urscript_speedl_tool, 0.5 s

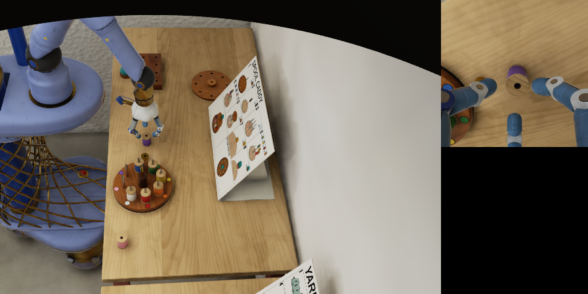R -151 1436 1212, 1 100 0, 76 0 65, 45, tips 0 -31 147, 27 15 147, -26 15 147. Base. Camera 1512, 6 78 63, 100 -7 0

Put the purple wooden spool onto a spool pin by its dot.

speedl(in_tool([0.009, 0.003, 0.060, 0.00, 0.00, 0.00]), a=5)
rq_move(192)
set_thumb([0.000, 0.011, 0.000])
set_index([-0.009, -0.006, 0.000])
set_middle([0.009, -0.006, 0.000])
set_base([0.000, 0.000, 0.000])
